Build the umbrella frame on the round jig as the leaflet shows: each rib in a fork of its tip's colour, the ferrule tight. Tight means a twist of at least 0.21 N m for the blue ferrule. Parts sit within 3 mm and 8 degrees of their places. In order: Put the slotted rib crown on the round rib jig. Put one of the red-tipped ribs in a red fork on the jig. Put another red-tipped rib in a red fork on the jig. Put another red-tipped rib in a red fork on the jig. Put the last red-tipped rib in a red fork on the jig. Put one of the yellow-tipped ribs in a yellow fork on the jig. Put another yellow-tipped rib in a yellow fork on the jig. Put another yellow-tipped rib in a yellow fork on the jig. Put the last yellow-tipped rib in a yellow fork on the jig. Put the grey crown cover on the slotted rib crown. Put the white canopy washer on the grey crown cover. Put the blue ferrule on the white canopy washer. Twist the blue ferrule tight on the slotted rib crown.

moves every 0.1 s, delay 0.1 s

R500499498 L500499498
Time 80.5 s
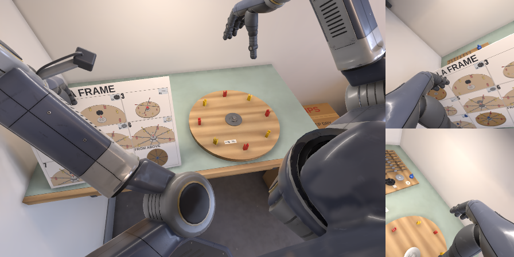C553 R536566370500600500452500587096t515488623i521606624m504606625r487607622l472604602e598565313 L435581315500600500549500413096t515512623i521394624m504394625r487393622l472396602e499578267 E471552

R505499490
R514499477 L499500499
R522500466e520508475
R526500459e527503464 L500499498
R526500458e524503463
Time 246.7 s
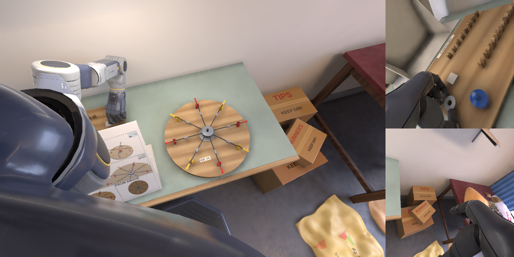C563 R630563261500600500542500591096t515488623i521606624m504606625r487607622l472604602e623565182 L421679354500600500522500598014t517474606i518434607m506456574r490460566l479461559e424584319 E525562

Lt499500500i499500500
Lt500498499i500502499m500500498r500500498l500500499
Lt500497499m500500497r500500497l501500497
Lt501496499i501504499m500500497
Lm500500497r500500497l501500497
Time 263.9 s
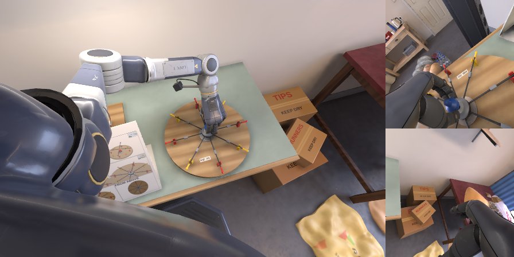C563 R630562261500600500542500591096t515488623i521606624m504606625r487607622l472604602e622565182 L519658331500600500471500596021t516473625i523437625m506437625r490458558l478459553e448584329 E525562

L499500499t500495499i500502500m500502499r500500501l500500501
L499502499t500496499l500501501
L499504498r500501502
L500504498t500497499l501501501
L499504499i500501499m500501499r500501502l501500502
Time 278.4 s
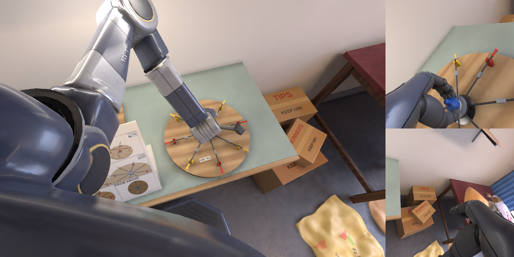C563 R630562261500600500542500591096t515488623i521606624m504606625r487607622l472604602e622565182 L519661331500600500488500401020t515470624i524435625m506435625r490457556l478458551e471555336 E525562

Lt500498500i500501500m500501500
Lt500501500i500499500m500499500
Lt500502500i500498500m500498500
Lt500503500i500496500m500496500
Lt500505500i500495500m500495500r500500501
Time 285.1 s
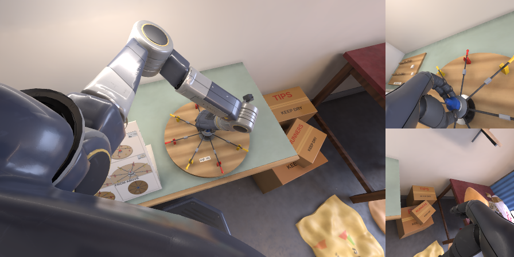C563 R630563261500600500542500591096t515488623i521606624m504606625r487607622l472604602e622565182 L519661332500600500568500427020t515470624i523434625m506436624r490457556l478458551e477569334 E525562

L498500499500547500500t500487496i499507498m500506498
L498500499500540500500
L499500499500531500500
L499499499500522500500
L499499499500513500500
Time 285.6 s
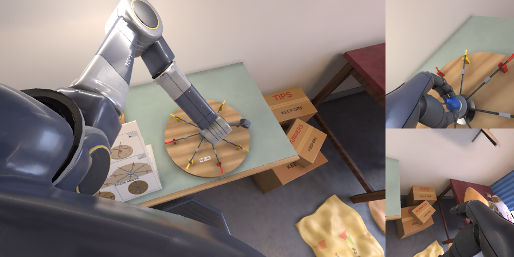C563 R630563261500600500542500591096t515488623i521606624m504606625r487607622l472604602e622565182 L519661331500600500509500400020t515470624i523435625m506436625r490457556l478458551e473560336 E525562

hold
L499500500500501499500
hold
hold
hold
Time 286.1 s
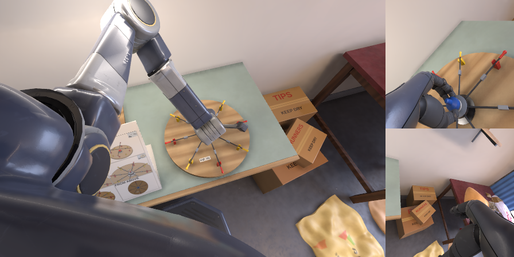C563 R630563261500600500542500591096t515488623i521606624m504606625r487607622l472604602e622565182 L519661331500600500501500400019t515470624i523435625m506436625r490457556l478458551e472558336 E525562

Lt500490497i499506498m500504498
Lt500496499i500502499m500502499
Lt500501500i500499500m500499500
Lt500502500i500498500m500498500
Lt500503500i500497500m500497500
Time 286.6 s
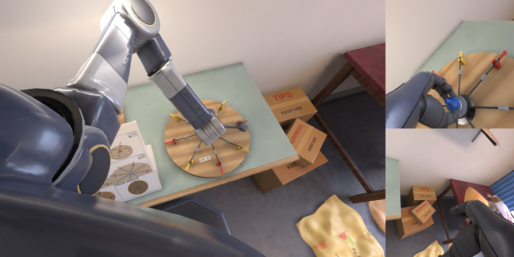C563 R630563261500600500542500591096t515488623i521606624m504606625r487607622l472604602e622565182 L519661331500600500501500400022t515472624i523433625m506435625r490457556l478458551e472558336 E525562

Lt500504500i500496500m500496500
Lt500503500i500497500
Lt500503500m500497500r500501502l500501502
L498499499500499500500r500501504l501503503
L498499500500490500500r501503505l501502505
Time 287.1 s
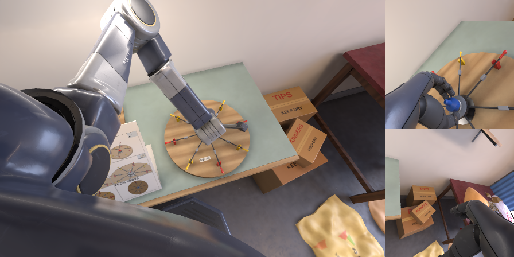C563 R630563261500600500542500591096t515488623i521606624m504606625r487607622l472604602e622565182 L519661331500600500502500400031t515476624i523429625m506430625r490458558l478460553e472558336 E525562

L499499500500479500500r500501506
L500499500500466500500m501499501r500500504
L500499500500455500500t500501501r500499503l500500502e510527495
L500500500500449500500i500499500r500500502
L499500500500448500500r500500502l500500502
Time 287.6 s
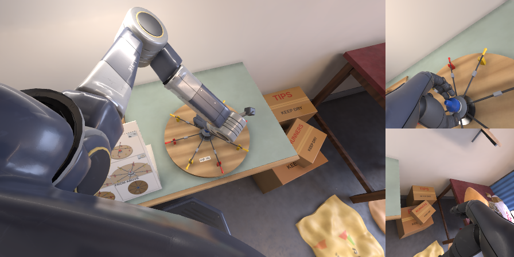C563 R630563261500600500542500591096t515488623i521606624m504606625r487607622l472604602e622565182 L519661332501600500565499424034t515478625i523429625m507428626r490459564l478461558e476569334 E525562

L498500500500449500500
L498500499500449500500r500500501l501500502
L499500500500449500500
L499499500500449500500
L498499500500449500500
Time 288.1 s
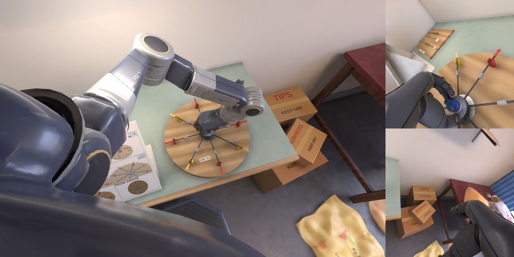C563 R630562261500600500542500591096t515488623i521606624m504606625r487607622l472604602e622565182 L519661332500600500600500501034t515478625i523429625m507428626r490459566l479461560e478577331 E525562

L498500501500449500500
L498500501500449499500
L498500500500449499500e476517497
L498500500500449500500
L498500499500449500500
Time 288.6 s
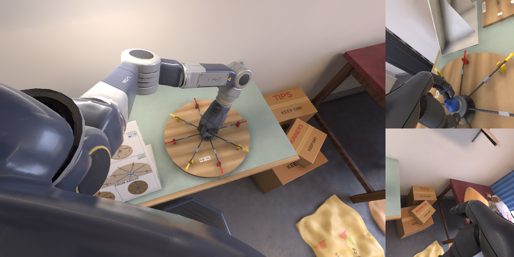C563 R630563261500600500542500591096t515488623i521606624m504606625r487607622l472604602e622565182 L519661332500600500555500584034t515478625i523429625m507428626r490459566l479461560e471585330 E525562

L498500500500449499500
L498499500500449499500
L498499499500449500500
L498499498500450500500
L498499499500459499500
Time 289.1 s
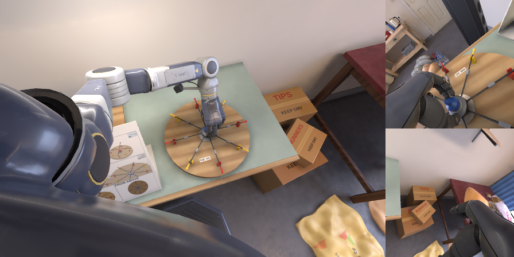C563 R630562261500600500542500591096t515488623i521606624m504606625r487607622l472604602e622565182 L519661332500600500462500593034t515478625i523429625m507428626r490459566l479461560e449593325 E525562

L499500499500470499500
L500500499500483500500
hold
hold
hold
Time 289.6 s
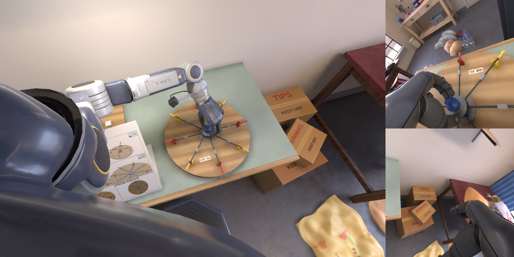C563 R630562261500600500542500591096t515488623i521606624m504606625r487607622l472604602e622565182 L519661332500600500430500572034t515478625i523429625m507428626r490459566l479461560e436598317 E525562

Lt500495500i500502501m500504500
Lt500493500i500504501m500506500
Li500504500
Li500506500m500504500
Lt501494498i500504499m499503499l500500499
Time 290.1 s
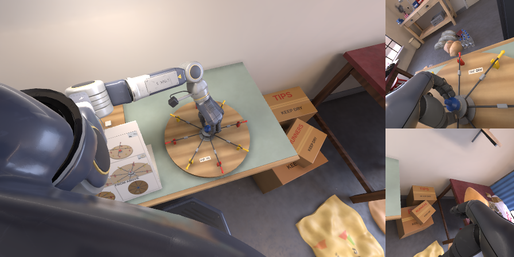C563 R630562261500600500542500591096t515488623i521606624m504606625r487607622l472604602e622565182 L519661332500600500430500572024t515472625i523432626m507433626r490459566l479461560e437598317 E525562

Lt501489497i500505499m499505498r500500497l500500497
Li500503499
L498500499500506500500i499504499m500505498r500500497l501500497
L498500499500514500500r500500497l501499497
L499500499500523500500t500492498
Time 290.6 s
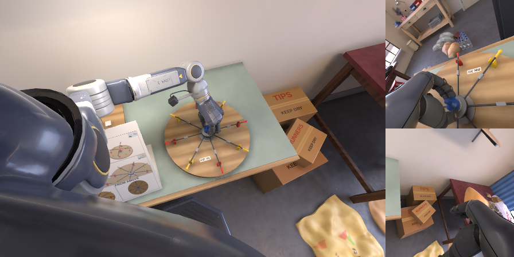C563 R630562261500600500542500591096t515488623i521606624m504606625r487607622l472604602e623565182 L518661332500600500438500578020t515470624i523434625m506435625r490459562l479461556e439597319 E525562

L500500500500531500500m500504499r500500497l500500498
L500500500500540500500r500500497l500500498
L499500499500547500500
L499500499500551500500t500491498i500505499r500499497l500499498
L500500500501552500500
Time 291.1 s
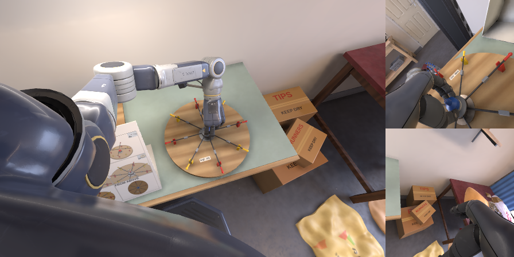C563 R630563261500600500542500591096t515488623i521606624m504606625r487607622l472604602e622565182 L518661332500600500501500600020t515470624i523434625m506435625r490460558l479460553e454591327 E525562

L500499500501551500500
L499499499500551500500t499491498r499499499l500499499
L499500499500551500500
L499500499500551500500t499493498i499504499m500503499r499498499e521491500
L499500499500551500500t499494498i499503499r500499500
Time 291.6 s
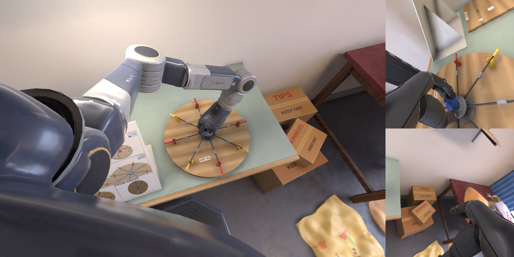C563 R630563261500600500542500591096t515488623i521606624m504606625r487607622l472604602e622565182 L519661332500600500588500547020t515470624i524434625m506435625r490458556l478458551e475582330 E525562

L499500499500551500500t499495499m500502499r500500501l500500501
L499500499501551500500i500503499
L499499499501551500500t500491498i500504499m500504499
L499499499500551500500
L499500499500551500500r500499499l501500499
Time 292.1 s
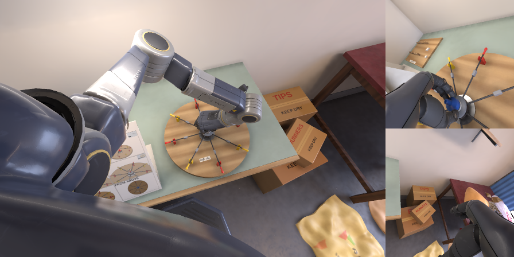C563 R630562261500600500542500591096t515488623i521606624m504606625r487607622l472604602e622565182 L519661332500600500589500454021t515471625i524434625m506435625r490458557l478458552e478573332 E525562

L499500499500551500500t500492498e492481506
L498499499500550500500t500493498m500503499
L498499499500544500500i499503499
L498500499500536500500t499494498r500500501l500500501
L499500499500527500500t499493498
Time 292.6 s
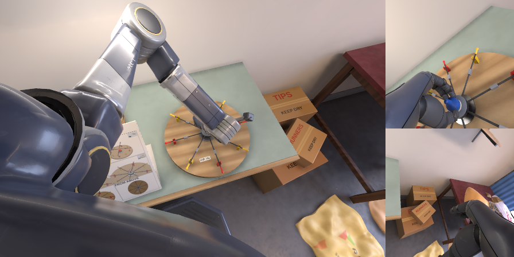C563 R630562261500600500542500591096t515488623i521606624m504606625r487607622l472604602e622565182 L519661331500600500528500404021t515471624i523434625m506435626r490457556l478458551e474564335 E525562

L499499499500520500500t499491498i500504499m500504498
L499499499500511499500t500489497i500506499m500505498r500500499
Lt500488497l500500499
L499499499500500500500
Lt500489497
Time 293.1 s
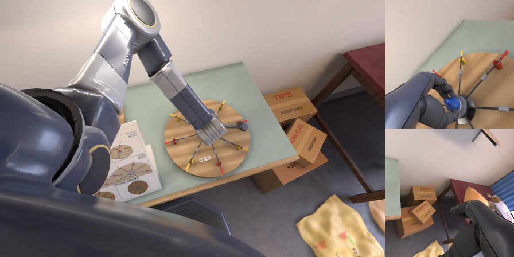C563 R630562261500600500542500591096t515488623i521606624m504606625r487607622l472604602e622565182 L519661331500600500503500400020t515470624i524434625m506435625r490457557l478458551e472558336 E525562

Lt500491497
Lt500492498i499505499m500504498
Lt500495499i499503499m500502499
Lt500499500i500501500m500501500
Lt500501500i500499500m500499500
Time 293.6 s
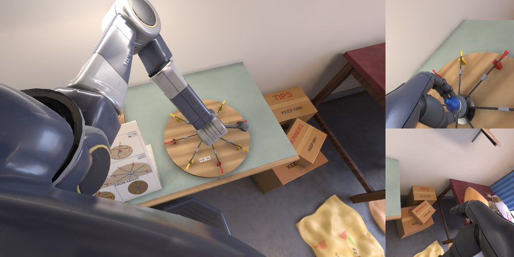C563 R630562261500600500542500591096t515488623i521606624m504606625r487607622l472604602e622565182 L519661331500600500504500400021t515471624i524434625m506435625r490457556l478458551e472559336 E525562

Lt500502500i500497500m500497500
Lt500503500i500496500m500496500
Lt500505500i500495500m500495500r500501502l500500501
Li500497500l501502503
Li500499500r500502506l501502505
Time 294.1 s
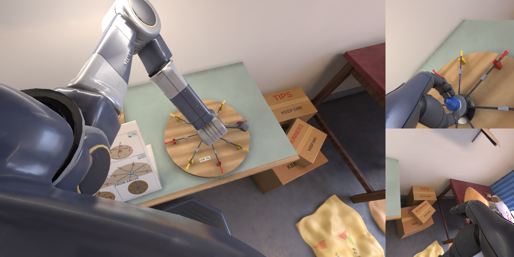C563 R630562261500600500542500591096t515488623i521606624m504606625r487607622l472604602e622565182 L519661331500600500504500400032t514476624i524429625m506429625r490458558l478459552e472558336 E525562

Lr500501504l500501503
Ll500500502
L498500500500495500500r500500502l500500502
L499499500500484500500t501501500
L500499500500470499500r500500502
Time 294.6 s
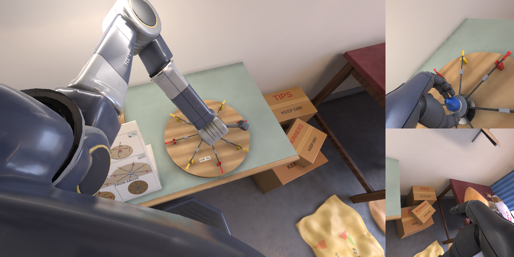C563 R630562261500600500542500591096t515488623i521606624m504606625r487607622l472604602e622565182 L519661331500600500510500400033t514477624i524429625m506428625r490459563l478460557e472559336 E525562

L500499500500455499500r500500502l501500502
L499500500500447500500r500500502e511530493
L499500500500445501500r500500502
L498500500499444500500l500500501
L499500500500444500500
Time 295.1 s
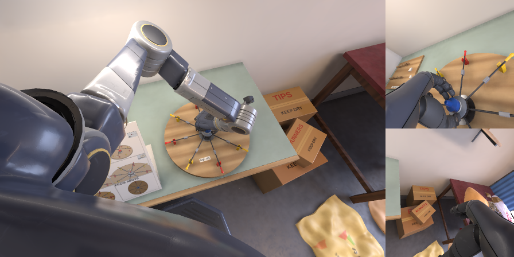C563 R630563261500600500542500591096t515488623i521606624m504606625r487607622l472604602e622565182 L519661331501600500589499455034t515478624i524429625m506428625r490459566l479460559e478574332 E525562

L499500500500444500500
L499500500500445500500
L498500500500445500500
L497500500500445499500
L497499500500444499500e477517498
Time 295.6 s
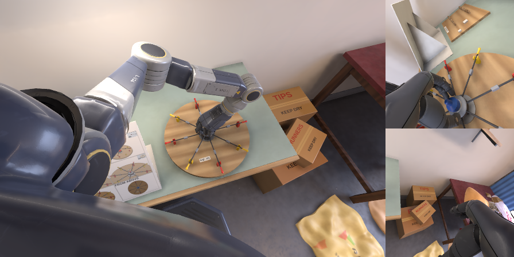C563 R630563261500600500542500591096t515488623i521606624m504606625r487607622l472604602e622565182 L519662331500600500583500556034t515478624i524429625m506428625r490459566l478460559e475583330 E525562

L498499501500444500500
L498500500500444500500
L498500500500444499500
L498500499500445499500
L498500499500445500500
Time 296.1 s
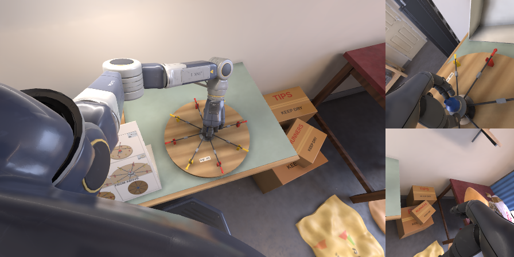C563 R630563261500600500542500591096t515488623i521606624m504606625r487607622l472604602e622565182 L518662332500600500491500600034t515478624i524429625m506428625r490459566l478460559e454592326 E525562

L498499499500449500500
L498499499500460499500
L499499499500475499500
L500499499500489500500
L500500499
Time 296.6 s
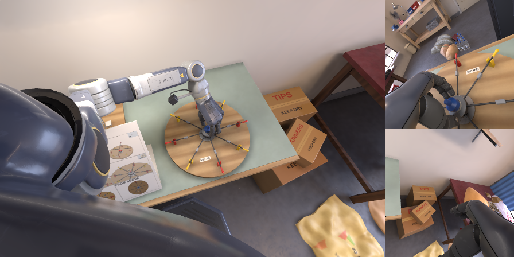C563 R630563261500600500542500591096t515488623i521606624m504606625r487607622l472604602e623565182 L519661332500600500434500575034t515478624i524429625m506428625r490459566l478460559e438598318 E525562

L499500500500500500500
hold
Lt500495500i500505500m500505500
L499500499
Lt500495500i500505500m500505500e501503498
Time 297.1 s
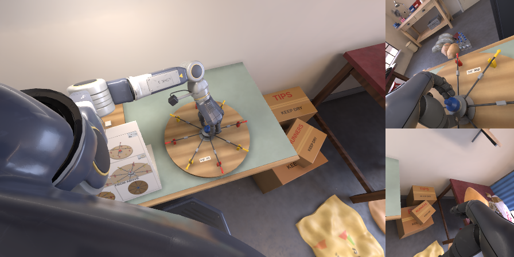C563 R630563261500600500542500591096t515488623i521606624m504606625r487607622l472604602e622565182 L518661332500600500434500575027t515474624i524432626m506432626r490459566l478460559e438598318 E525562

Lt500499500i500501500m500501500
Lt500493498i499504499m500504498r500500499l500500499
Lt501484495i499508498m500508497r500500497l500500498
Lt502477492i498512496m500511495l501500497
Lr500500497
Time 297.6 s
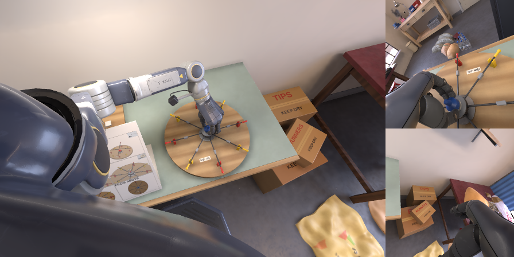C563 R630563261500600500542500591096t515488623i521606624m504606625r487607622l472604602e622565182 L518661332500600500434500575020t516470624i524435625m506434625r490459564l478460558e438599318 E525562

L499499499500503500500i498512496m499511496r500500497l501499498
L499500500500511500500l501500498
L499500500501520500500i499511497r500500497l500500498
L499500500501529500500t501481494l500500498
L499500500500539500500t500482494i499510497m501509497r500499497l500500498
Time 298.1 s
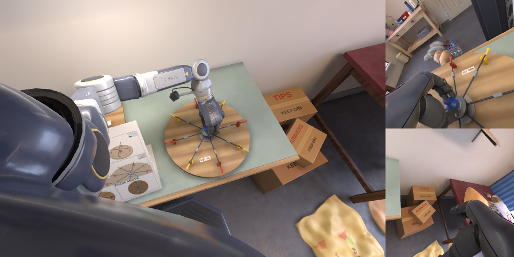C563 R630563261500600500542500591096t515488623i521606624m504606625r487607622l472604602e622565182 L519662332500600500458500591018t516469623i524436625m505435624r490460560l479460554e445595322 E525562

L499500500500548500500t500484495i498509497m501508497l500499498
L500499500501554500500t499485496i498508498m501508498r500499498l500499498
L500499500501556500500t499486496m500507498r499499498
L500499500500556500500t499487496i499507498l500499499
L499500499500556500500t499488496m500506498r499499499l500499499
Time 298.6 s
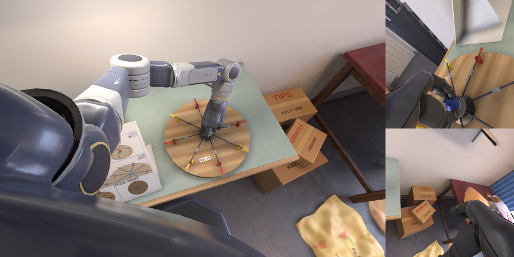C563 R630563261500600500542500591096t515488623i521606624m504606625r487607622l472604602e622565182 L519662332501600500553500585019t516470624i524436625m506435625r490458557l478459552e469586329 E525562

L499500499501556500500t499489497i499506498r500499499
L499499499501556500500t499490497
L499499499500556500500t500489497e514488502
L500500499500556500500t500488497
L500500499501555500500
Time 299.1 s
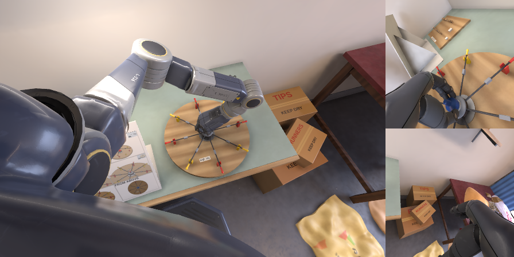C563 R630563261500600500542500591096t515488623i521606624m504606625r487607622l472604602e622565182 L519662332501600500600499495020t515470624i524436625m506435625r490457556l478458551e478578331 E525562

L499499499501555500500
L499499499500555500500
L499500499500555500500e491478507
L498499499500552500500
L498499499500545500500
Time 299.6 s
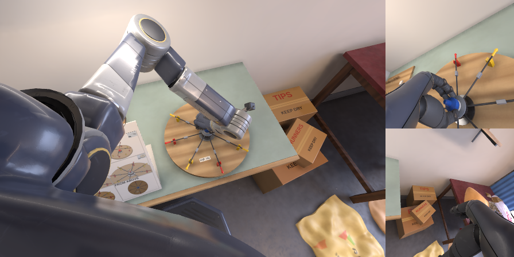C563 R630562261500600500542500591096t515488623i521606624m504606625r487607622l472604602e622565182 L519662332500600500547500411020t515470624i524436625m506435625r490457556l478458551e475566335 E525562

L498500499500535500500
L498499499500526500500
L498499499500517500500
hold
L499500499500501499500
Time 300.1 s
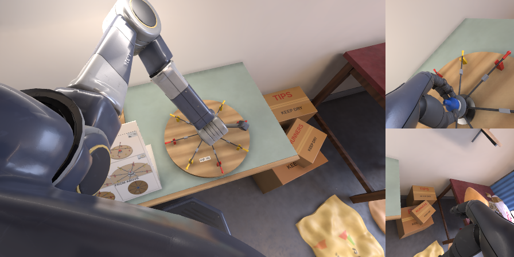C563 R630562261500600500542500591096t515488623i521606624m504606625r487607622l472604602e622565182 L519662331500600500505500400020t515470624i524436625m506435625r490457556l478458551e472559336 E525562

Lt500489497i499505499
hold
Lt500491497m500505498
Lt500496499i500502499m500502499
Lt500501500i500500499m500499500
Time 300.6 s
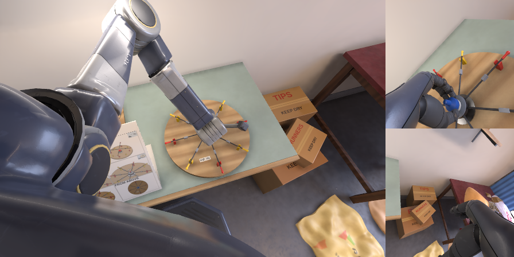C563 R630562261500600500542500591096t515488623i521606624m504606625r487607622l472604602e622565182 L519662331500600500505500400020t516470624i524436625m506434625r490457556l478458551e472559336 E525562

Lt500502500i500498500m500498500
Lt500503500i500497500m500497500
Lt500504500i500496500m500496500
Lt500504500i500495500m500496500r500502502l500501501
Lt500504500m500498500r500502506l501502505
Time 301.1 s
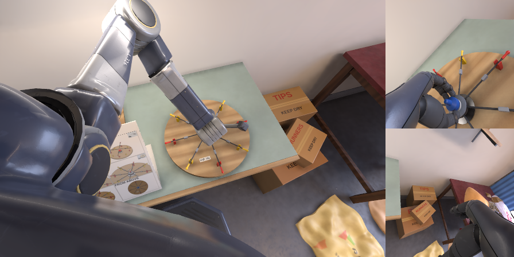C563 R630562261500600500542500591096t515488623i521606624m504606625r487607622l472604602e622565182 L519662331500600500505500400030t516475624i524431625m506430625r490458556l478458551e472559336 E525562

L499499500r500500505l500501504
L499499500500492500500r500501503l501501506
L499499500500480500500r500500502
L499499500500466500500r500500502l501501503
L500499500500454500500r500500502e509527495
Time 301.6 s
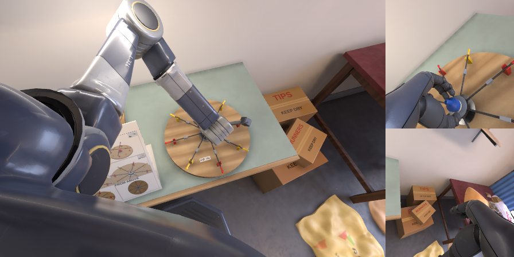C563 R630562261500600500542500591096t515488623i521606624m504606625r487607622l472604602e622565182 L519662331500600500526500403033t515477624i524429625m506429625r490459562l479460558e473561336 E525562

L500500500500447500500r500500502l500500501
L499500500500445500500r500500502l500500501
L498500500500445500500r500500502
L498500500499446500500
L498500500499446500500
